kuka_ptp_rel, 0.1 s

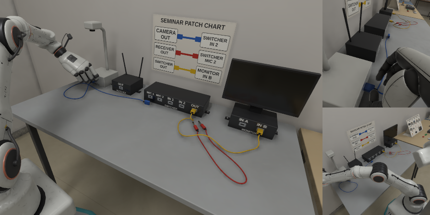R joints -48 41 66 -76 106 117, 644 375 43, 43 3 -90, 6 -100 -1, 14, tips 24 41 154, 24 92 157, 9 62 105, -14 57 93, -31 56 84. Torso joints 271. Base. Camera 41 -487 467, 73 45 -51, 56 -83 6

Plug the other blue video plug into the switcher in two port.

PTP_REL {A1 -0.03, A2 -3.33, A3 2.80, A4 0.17, A5 2.32, A6 -1.25}
GRIP(14.2)
